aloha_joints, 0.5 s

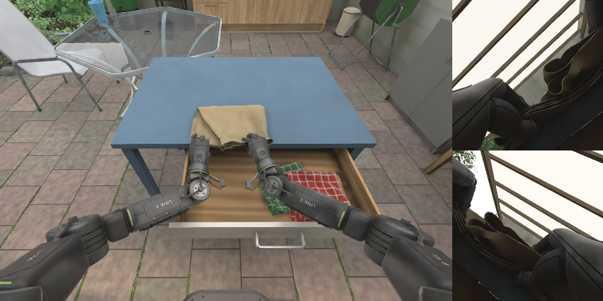R joints 35 31 -70 79 -91 -39 139, 620 -72 808, 83 33 -44, 41 16 90, 3, tips 13 29 105, 18 46 106, 1 44 106, -11 40 103, -24 40 92. L joints 36 23 -74 80 -70 -61 115, 617 72 807, 90 -2 -44, -44 2 -90, 0, tips 13 -31 105, 18 -43 106, 3 -43 107, -11 -39 103, -23 -68 92. Torso joints 674. Base. Head 0 50. Camera 130 0 1339, 64 0 -77, 0 -100 0
[0.621, 0.407, -1.289, 1.399, -1.224, -1.060, 2.003, 0.00, 0.013, -0.031, 0.105, 0.018, -0.043, 0.106, 0.003, -0.043, 0.107, -0.011, -0.039, 0.103, -0.023, -0.068, 0.092, 0.615, 0.533, -1.218, 1.383, -1.593, -0.680, 2.428, 0.04, 0.013, 0.029, 0.105, 0.018, 0.046, 0.106, 0.001, 0.044, 0.106, -0.011, 0.040, 0.103, -0.024, 0.040, 0.092, 0.674, 0.000, 0.000, 0.000, 0.000, 0.871]

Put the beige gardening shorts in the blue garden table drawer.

[0.594, 0.475, -1.290, 1.563, -1.129, -1.009, 1.900, 0.00, 0.017, -0.064, 0.086, 0.016, -0.022, 0.095, 0.005, -0.029, 0.099, -0.010, -0.038, 0.102, -0.023, -0.065, 0.092, 0.549, 0.624, -1.170, 1.561, -1.408, -0.623, 2.223, 0.00, 0.017, 0.064, 0.086, 0.016, 0.025, 0.096, 0.004, 0.033, 0.100, -0.010, 0.035, 0.100, -0.023, 0.040, 0.092, 0.673, 0.000, 0.000, 0.000, -0.003, 0.871]
